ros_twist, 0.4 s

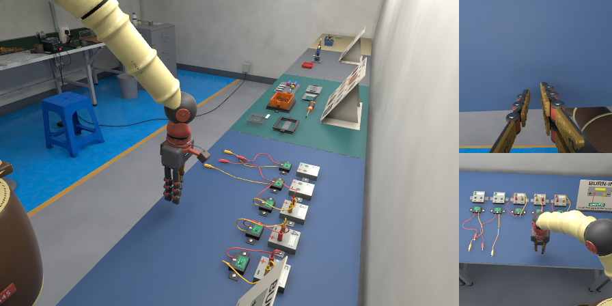R 427 400 65, -11 0 -99, 2 -100 0, 20. Base. Camera 843 -227 639, -32 80 -50, 92 39 5

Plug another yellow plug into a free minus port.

twist: {linear: {x: 0.000, y: 0.003, z: -0.002}, angular: {x: 0.00, y: 0.00, z: 0.00}}
gripper: {position: 0.020}
cmd_vel: {linear: {x: -0.004, y: 0.171}, angular: {z: 0.007}}
